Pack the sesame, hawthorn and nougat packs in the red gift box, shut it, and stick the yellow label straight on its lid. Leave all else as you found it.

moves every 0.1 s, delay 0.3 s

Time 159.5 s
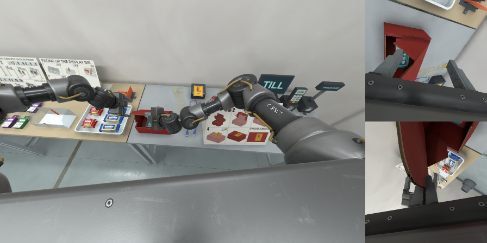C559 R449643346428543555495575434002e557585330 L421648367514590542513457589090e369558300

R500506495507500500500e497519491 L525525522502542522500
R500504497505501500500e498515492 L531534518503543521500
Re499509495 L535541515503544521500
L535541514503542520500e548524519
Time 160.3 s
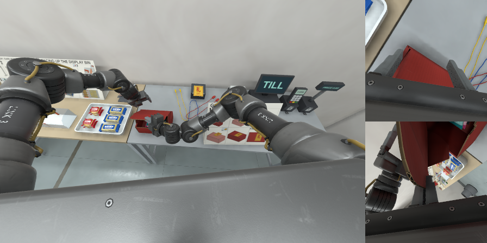C559 R449647342429535560495584446002e553594325 L438666384504593538598489517090e403564320

L507508502501508503500
hold
hold
hold
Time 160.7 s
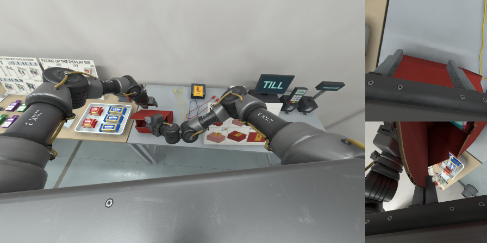C559 R449647342429535561495584446002e553594325 L445673386503592539600500492090e411571321

L499505501
L499510502
R500501500502500500500e501505497 L500517503
R500502500504499500500e501510495 L500519503
R500504499508499500500e499518490 L500517501
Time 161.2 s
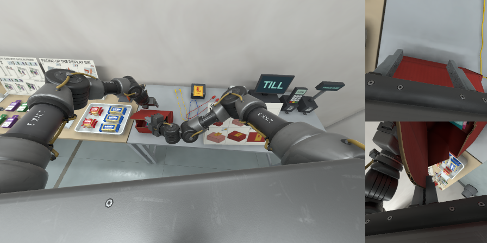C559 R449647342429535560495584446002e554594325 L444674386504592539600500491090e411572321

R500506499514500499500e495526484 L500512500
R499509498520500499500e490536475 L500506500
R499511498526501499500e489543467 L500503499
R500512498528501499500e489545462
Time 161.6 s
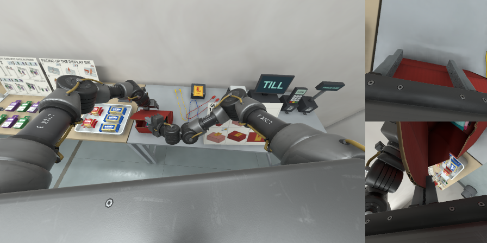C559 R449648342428532562496587451002e553599322 L444681387504592539600500491090e414577320

R500512499529501498500e490543459
R500511500529501498500e490540458
R500512501528501498500e488537456
R500512502527501499500e484532456
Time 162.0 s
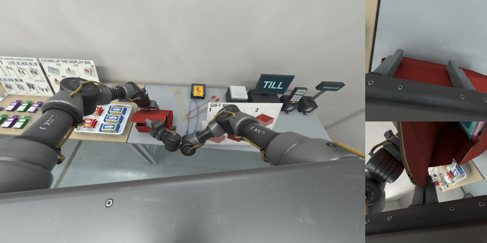C559 R449652341429513569499598480002e550615310 L444682387504592539600500492090e415578320

R501512502527501499520e477526455
R501510502523501499500e474520458
R501509502516501499500e475514463
R501510503505502499500e486508477 L500501499
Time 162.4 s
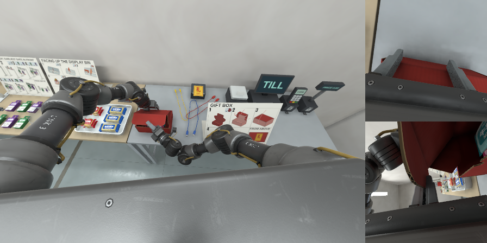C559 R449656342429492570501599512002e546625298 L444682387504592539600500491090e415578320

R501514502495501500520 L500500499
R501515503486501501500 L500500498
R501516504481501501500
R501514504478502501500
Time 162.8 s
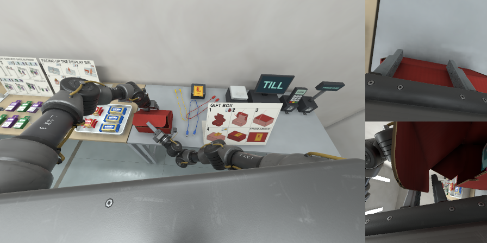C559 R449661343429479567503594533030e538631284 L445682387504592539600499492090e415578320

R501512504478502501500
R501510505477502501500
R501509505477502501500
R501508505477503501500
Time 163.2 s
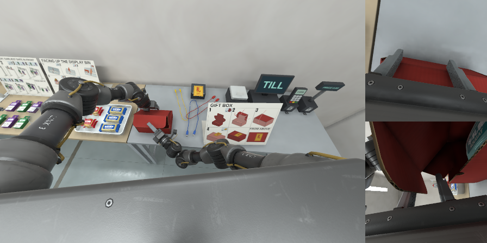C559 R449666343430493571501600510039e544631289 L444682387504592540600500492090e414578320

R500506505478504501500e513492515
R500505505478504500500
R500503506478504500503
R501503505477504500500
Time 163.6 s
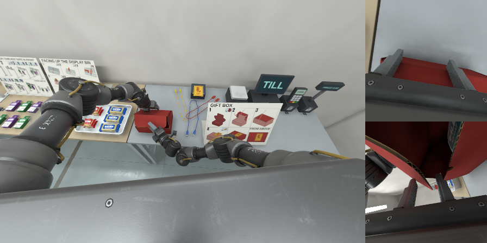C559 R449668344432510572498599485038e549629292 L444682387504592540600500492090e414578320

R501503505478504499500
R501503505479503499500 L499500499501501500500
R501503506481503499500 L499500499502501500500
R501503504484503499500 L499500499503501500500
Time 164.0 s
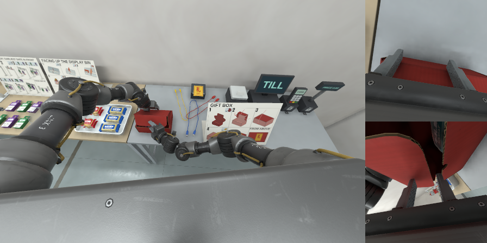C559 R449670345435532569495589455041e555626298 L445682387504592540600500492090e414578320

R501505502488503498500 L500500499504500500500
R501509499490503498500 L500500499508501500500
R501514496490502498500 L500499499512501499500
R500517493490502499500 L499499498516501499500
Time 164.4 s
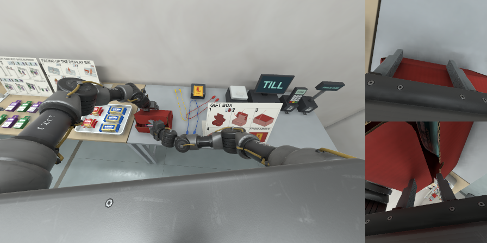C559 R449670346438547563494577436041e556625300 L444682387504590543600500492090e412578320

R500517493491501499500e498502497 L499499497517501499500e476513487
R500514494494501499500 L499499497514501500500
R500510497496500500500 L499500498510501500500
R500505499498500500500
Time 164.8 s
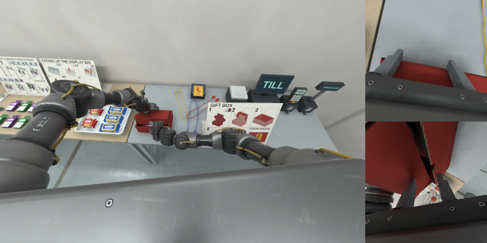C559 R449675344440555558493569428041e555626298 L444681387505582558600499492090e405580317

hold
hold
hold
R501499498
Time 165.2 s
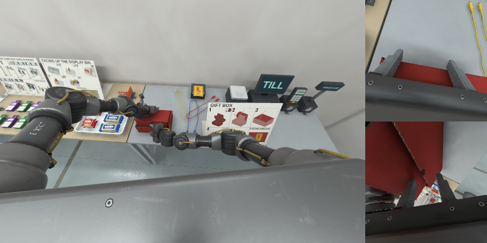C559 R449678342440557556493566425041e555627298 L445680387506574567600500492090e402583315

R503497494
R506491489
R510483486499501499500 L499502498501501500500
R514472484497500499500 L500502499504501500500e495507495
R517463486495500499500 L500501499507500500500e493512492
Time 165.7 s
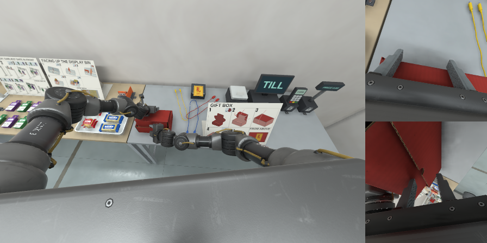C559 R449678341440558555494566425041e556627297 L445680387506574567600499492090e402582315

R521454491493499498500 L500501500511500500500e491518488
R522450494492499498500 L499500500514500500500
R522452498493499498500 L499500501514500500500e494521487
R519458499494500498500 L499500500513500500500
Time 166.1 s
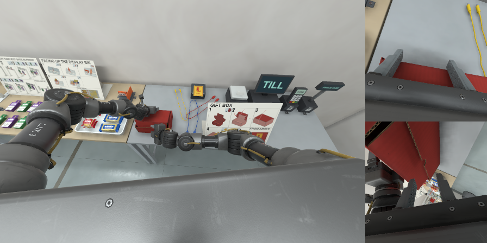C559 R455666335441561553494562422041e565626299 L445680386506571571600499492090e399586313

R517462500495500498500e488501499 L499500501512500499500e498520488
R516465499495499498500e480492509 L499499500511500499500
R516465500495499498500e477479526 L499499501510500499500e501518490
R516465500494499498500e482459545 L499499501509500500500
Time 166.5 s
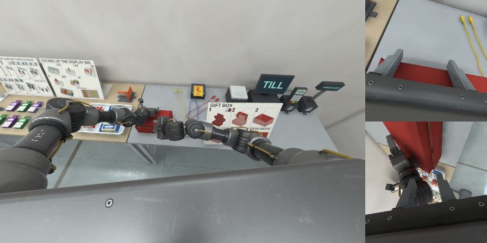C559 R462649334442567547496555417041e567627297 L444679386507558581600500492090e398592309

R517465503494500497500e497430567 L499500501509500500500e503519489
R522466507494500495500e511408574 L499499501510500500500
R528472514494501493500e518407562 L499500500509500499500e505518490
R530484523496502491500e520424541 L500499500507500499500
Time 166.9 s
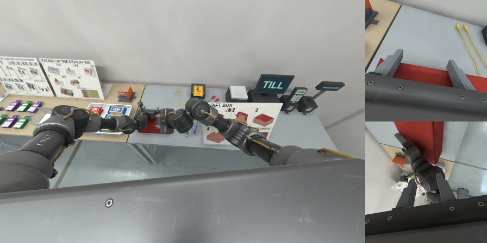C559 R468635333442570542498550414041e563614312 L445679387508548587600500492090e398598306

R531498533498502489500e521442525 L500498499505500500500e502511493
R530512542500503487500e520452517
R531522549502503486500e515460511 L500498500
R531526552503503486500e510474506 L499493501
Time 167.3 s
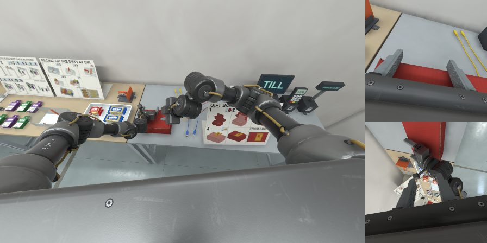C559 R477626337448576539500546411041e569590328 L444678387508541591600500492090e399602303

R531527553504503486500e506489503 L500487501500500499500e491495499
R531527552504504486500e501497501 L500481499498500497500
R531527552504504486500 L500478497494500493460
R530527552504504486500 L500478495489501488460
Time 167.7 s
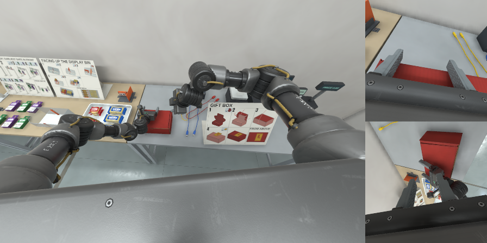C559 R490634357465583543505547412041e575574333 L444677386508539592600500492090e398602302

R530527552504503486500 L501483492484501483460
R530527551504503486500 L503489490479501478460
R530527551505504487500 L504494488475499475468
R529529549506506490500 L505496488472496476500
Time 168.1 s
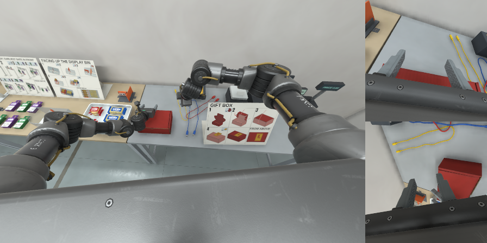C559 R502645377483586548510550414041e573574333 L444669385513546588599489492068e388595301

R529532547507508494500 L505495489471492479500e494478507
R529536544509510499500 L506493492471487484500
R527537540511511502500 L507492495470482490500
R523535534511512505500 L509491497470478495500
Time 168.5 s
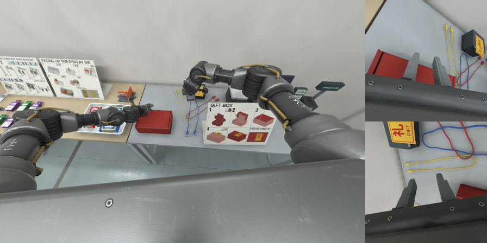C559 R514655396499585553512553416041e567577333 L446667381527566570591459503028e381587301

R518529527510510505500 L509489498469475498500
R512522518507508505500 L509489497469473499500
R507514510505505503500 L508490495470472499500
R502507504 L508491493471471498500
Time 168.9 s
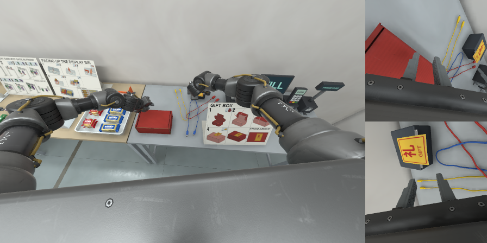C559 R524669411506578563499563422041e562587329 L448664379523585548580455540028e390580310

L508492491473472497500
L508492491476474497500
L507494492481479497500
L505496495487485498500
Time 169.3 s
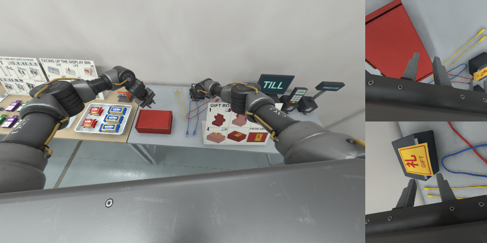C559 R526674415507574567493567426041e560590327 L451660377513597519557477579028e408575319

L503498497492491499500
Le510494503
L500500499499499500500
R500499500
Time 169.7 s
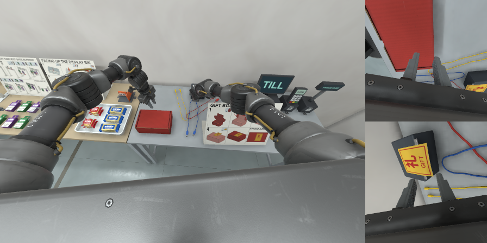C559 R526674415507574567492567426041e560590327 L453658375514599501536494593028e418573322

hold
hold
R502500499 B500500501
R504500498 L498500499500499500500 B501500504
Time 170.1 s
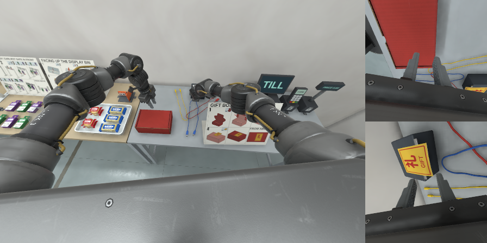C559 R526673415507574567492567426041e560590328 L454658374514599499533497594028e421572323

R506500496e507497502 L496500498 B503500508
R506500495500501500500 L493500497500499500500 B504500512
R507500494 L491500497500499500500 B505500515
R511501492500502500500 L489500497500498500500 B506500518
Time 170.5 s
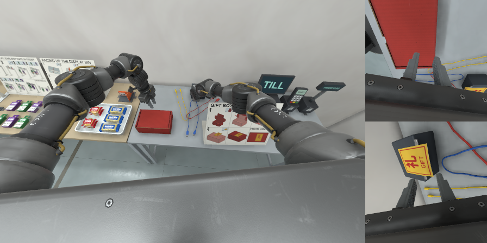C559 R527673414507574567492567426041e562590328 L453658374514599499532497595028e419572323

R516500490500503500500 L490500497500498500500 B507500520
R521500489500503500500 L493500497 B507500522
R525500488500503500500 L494500497500499500500 B508500523
R529500487500504500500 L495500498 B509500524
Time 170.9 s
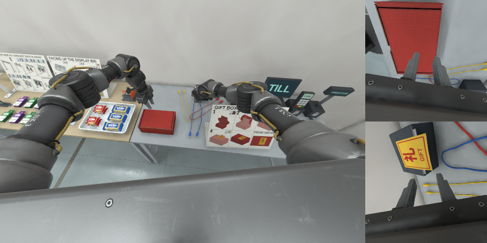C559 R532674411509574567491567427041e568589328 L450658373514599499530497595028e415572322

R530500485500505500500 L496500499500499500500 B509500525
R531501485500505500500 L497500499 B509500526
R531500484500504500500 L497500499 B508500526
R532500484500505500500e529495495 L499500499 B508500525
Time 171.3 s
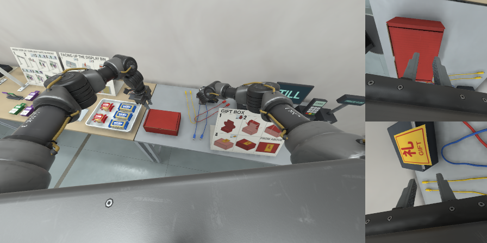C559 R542674406512574566487567427041e579589327 L448658372514599499529497596028e413572321

R532500483499505500500e528496494 L501500500 B508500523
R533500483500505500500e528497493 L503499500 B508500521
R531500484500505500500 L504500502 B507500519
R528500486500504500500 L506500502500501500500 B506500516
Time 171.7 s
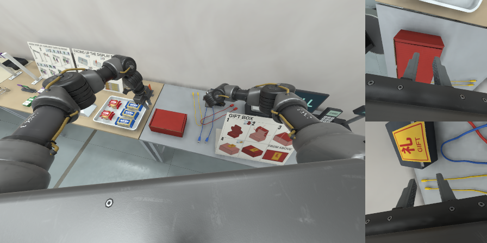C559 R554673400516574565482567428041e591588325 L447658372514599499529497596028e412573321

R525500487499504500500 L507499502 B505500513
R523500488500503500500 L508499502500502500500 B504500510
R519500490500503500500 L508499502 B503500507
R516500492500503500500 L509500502500502500500
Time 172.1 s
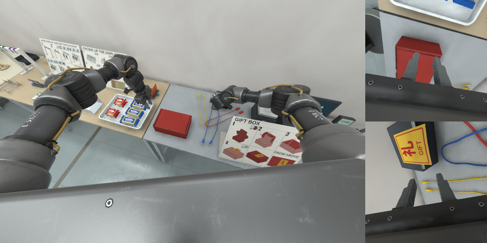C559 R564673394520574564478567429041e600587321 L449658373514599499529497596028e414572321

R512500495 L510500503500502500500
R510500496500502500500 L509500503
R507499497 L506499502500501500500
R504500498 L503499501
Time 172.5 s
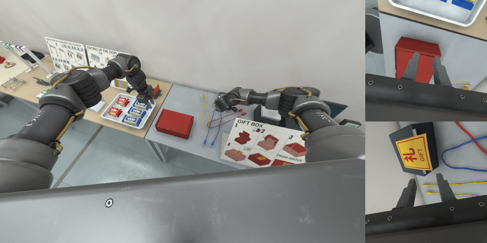C559 R571673391522574563476567430041e605587319 L452658374514599498532497595028e419572322

hold
R499500500 L499500500
hold
hold
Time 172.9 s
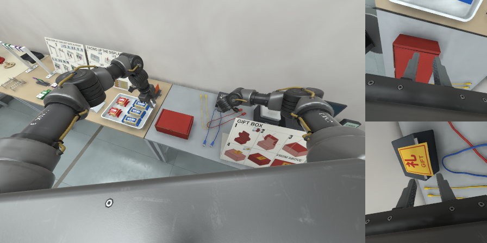C559 R572673390523574563475567430041e606587318 L454657374514599498533497595028e421572323

hold
R504501499500499501500
R507503499
R513507500501498502500
R516510501501497503500
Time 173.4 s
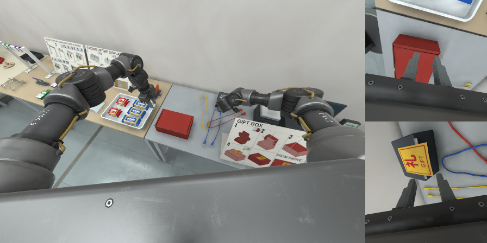C559 R572673390522574563475567430041e607587318 L454657374514599498532497595028e421572323

R518512503501497503500
R514513506501497503500
R509514509
R505513509
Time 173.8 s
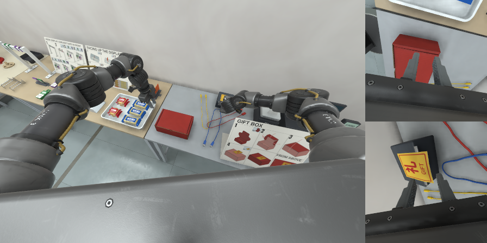C559 R578677391518574564475567430041e611587315 L454657374514599498532497595028e421572323

R502509508
R501505505500500500460
R501498504
R501494502
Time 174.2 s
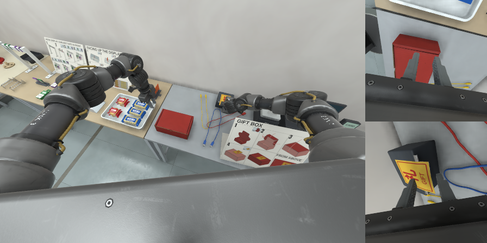C559 R581682394516574565475567430041e609589315 L454657374514599498532497595028e421572323

R501493502
hold
hold
hold
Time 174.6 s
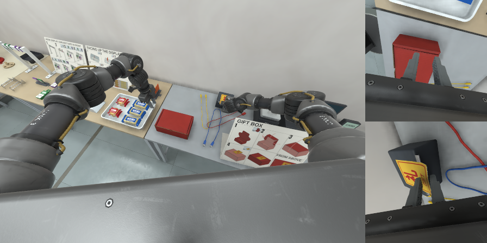C559 R581680395516574565475567430003e609588316 L454657374514599498532497595028e421572323

R500499500
R500497501
R501493502
R501490504
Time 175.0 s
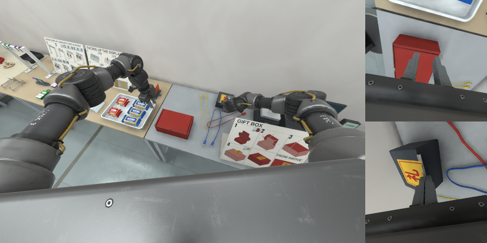C559 R581680395516574565475567430000e609588316 L454657374514599498532497595028e421572323

R502487505
R502485506
R502480506e504487504
R502476506e505484504
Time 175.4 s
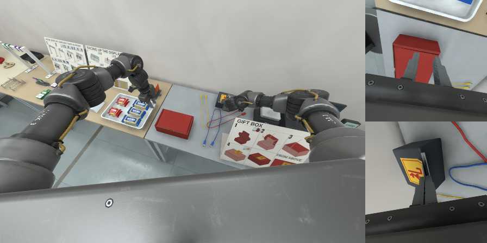C559 R582677396516574565475567430000e611587316 L454657374514599498532497595028e421572323

R502473506499500500500
R501469505498500501500
R498468503497500501500
R494469500497500501500
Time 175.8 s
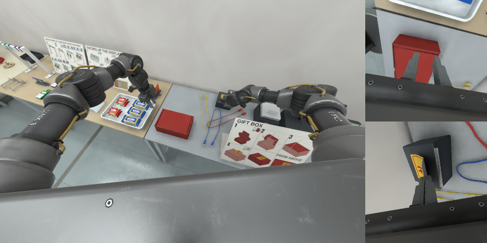C559 R582669399516574565475567430000e612581317 L454657374514599498532497595028e421572323

R487471497497500501500
R480474494497500501500
R473475491497499501500e491488509
R467479487496499501500e487489511
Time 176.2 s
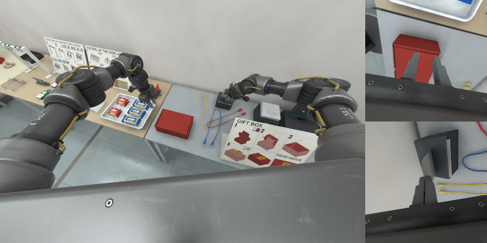C559 R580657399515577562474564427000e614575318 L454657375514599498532497595028e421572323

R460482483497499502500e483492512
R454487480497500502500e476497514
R450490479498500502500e471500515
R448492478498499502500e466501515
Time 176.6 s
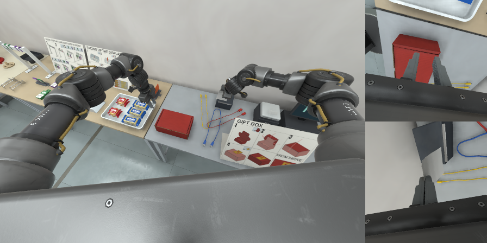C559 R569649395513580559474560425000e610571321 L454658374514599498532497595028e421572323

R446493477
R446494477498499502500
R446494477499499502500e456492516
R446495477499499503500e452479517
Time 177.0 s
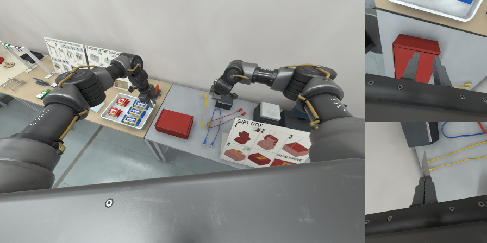C559 R549645387510581558473558423000e599571327 L454657374514599498532497595028e421571323

R446495477499499502500e447468518
R447496477e442467515
R448498478499499501500e438469509
R448501480499500500500e435474505
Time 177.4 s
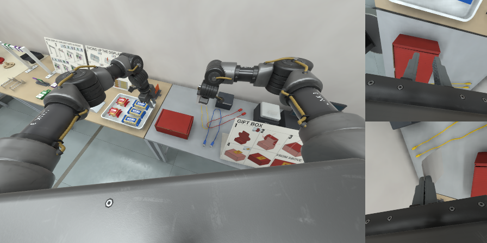C559 R531643379507582557472556422000e587569332 L454657374514599498532497595028e421572323

R451506481499500499500e435481500
R453508483e438490495
R459510486500500498500e446501491
R464511489500500498500e455507490
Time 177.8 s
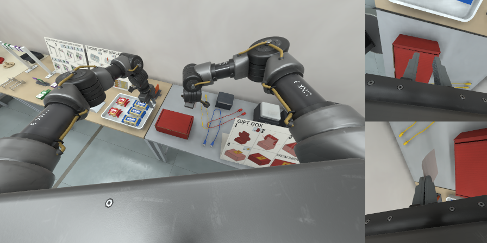C559 R509644371506583556472555421000e558556336 L454657374514599498532497595028e421572323

R471512491500500497500e463512490
R477511493501501497500e468512490
R484510495
R488507497501500498500
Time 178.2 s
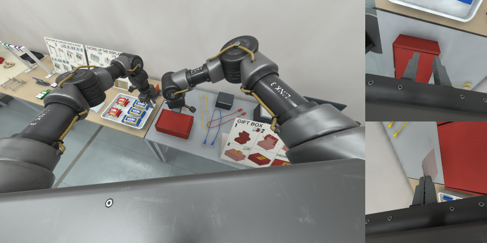C559 R496647367508582556473556421000e543556334 L454658374514599498532497595028e421572323

R494504498
hold
hold
hold
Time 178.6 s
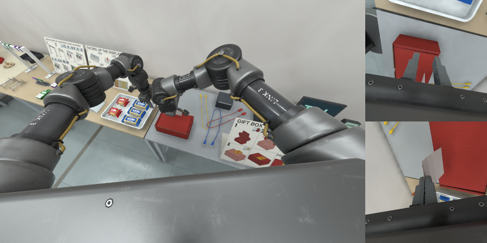C559 R490651365511582557475558422000e532560330 L454657374514599498532497595028e421572323

R500502500
R500504500
R500509500
R500511499
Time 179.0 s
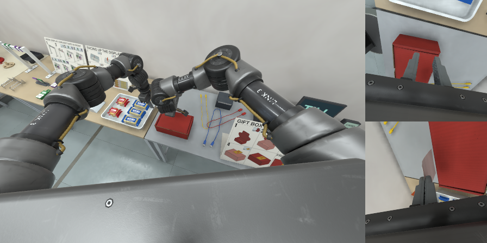C559 R490651365511581557475558422000e532561330 L454657374514599498532497595028e421572323

R499513495
R498513491501500500500
R496512485502500500500
R494512481502500499500 L501500499500500500491
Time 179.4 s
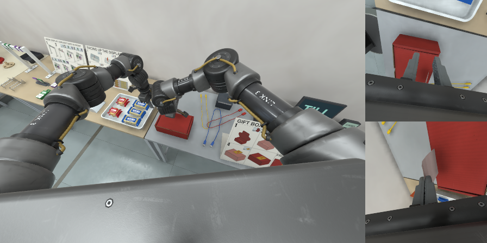C559 R490655365511582557475558422000e531563330 L454657374514599498532497595028e421572323

R493513479503500499500 L506502499500500499500
R494514480503500499500 L513505498499500498500e508500500
R495517482503500499500 L524509496499500496500e512504501
R495518484503500499500 L534512495498500495500e520507500
